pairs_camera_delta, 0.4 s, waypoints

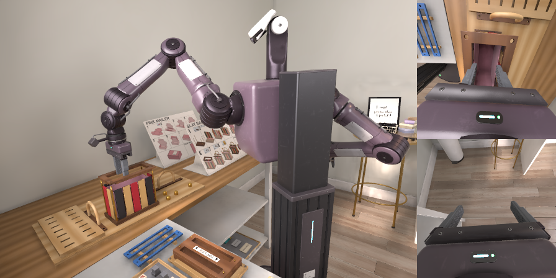R 639 137 1384, 44 53 73, 81 12 -58, 110. L -328 128 934, 6 96 27, -72 -15 68, 44. Base. Camera 542, -6 -96 -27

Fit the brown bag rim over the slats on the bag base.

R: position x=+0 y=+0 z=+0 | L: position x=-2 y=+8 z=+0 grip=+3 | base forward=+0 left=+0 turn_left=+0.0
